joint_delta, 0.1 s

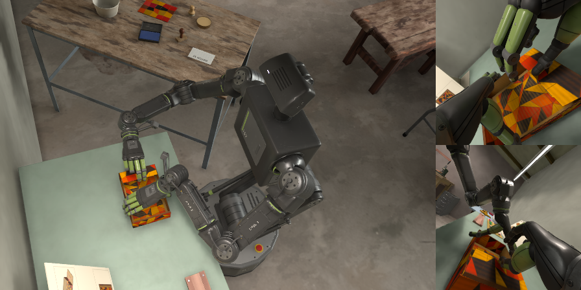R joints 37 32 -37 82 122 -63 -76, 483 -54 95, 3 71 -70, 4 70 71, 32, tips 15 24 124, 24 70 126, 6 71 126, -10 40 66, -22 39 60. L joints 47 18 -60 106 20 -96 61, 477 27 33, -4 0 -100, -100 2 4, 96, tips 16 37 106, 21 -130 107, 4 -130 108, -13 -131 105, -31 -125 84. Torso joints 382. Base. Camera 601 602 1371, -29 -47 -83, -94 32 15

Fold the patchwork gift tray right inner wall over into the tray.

R502498500497500499500502t499498500i500501500m500500501r500500500l500500500 L489505487500479515506500t500490507i500505504m500500501r500500500l500500500 B500500500
